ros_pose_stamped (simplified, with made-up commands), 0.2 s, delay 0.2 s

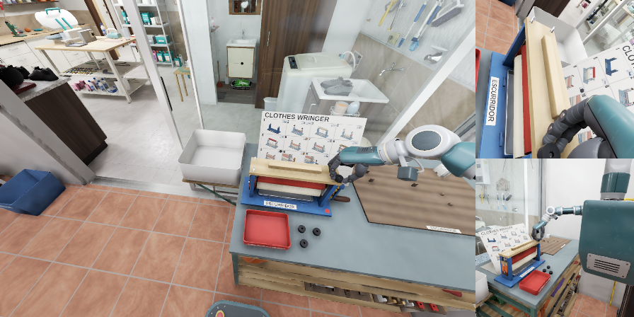R 509 -275 201, 0 0 -100, 52 85 0, 18, tips 16 30 124, 24 63 126, 6 64 126, -10 42 56, -22 42 51. Base. Camera 133 7 634, 69 10 -72, 14 -99 0
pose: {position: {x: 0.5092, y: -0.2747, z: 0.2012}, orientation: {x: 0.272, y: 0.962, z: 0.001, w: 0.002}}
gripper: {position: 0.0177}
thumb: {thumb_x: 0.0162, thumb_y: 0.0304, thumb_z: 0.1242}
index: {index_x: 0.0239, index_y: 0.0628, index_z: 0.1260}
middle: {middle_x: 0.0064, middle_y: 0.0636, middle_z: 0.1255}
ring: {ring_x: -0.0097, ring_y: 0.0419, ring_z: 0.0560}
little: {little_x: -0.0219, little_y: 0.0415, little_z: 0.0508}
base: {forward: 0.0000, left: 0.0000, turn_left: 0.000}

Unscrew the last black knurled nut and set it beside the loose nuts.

pose: {position: {x: 0.5095, y: -0.2759, z: 0.2014}, orientation: {x: -0.150, y: 0.989, z: 0.004, w: -0.001}}
gripper: {position: 0.0031}
thumb: {thumb_x: 0.0144, thumb_y: 0.0401, thumb_z: 0.1213}
index: {index_x: 0.0229, index_y: 0.0533, index_z: 0.1238}
middle: {middle_x: 0.0060, middle_y: 0.0579, middle_z: 0.1235}
ring: {ring_x: -0.0099, ring_y: 0.0413, ring_z: 0.0564}
little: {little_x: -0.0215, little_y: 0.0415, little_z: 0.0508}
